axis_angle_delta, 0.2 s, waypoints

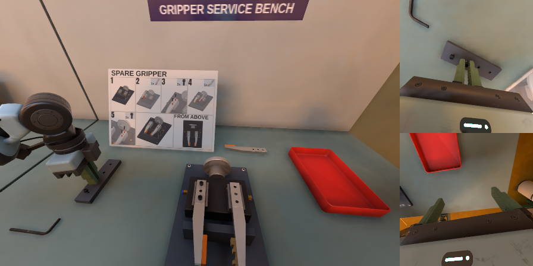R 342 -458 187, 0 0 -100, 0 -100 0, 110. L 483 307 34, 0 0 -100, 99 17 0, 9. Base. Head 0 35. Camera 225 0 373, 82 0 -57, 0 -100 0

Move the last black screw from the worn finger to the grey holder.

left position: 0.0 0.0 -0.4; gripper: 0.0
base: 0.0 0.0 0.0
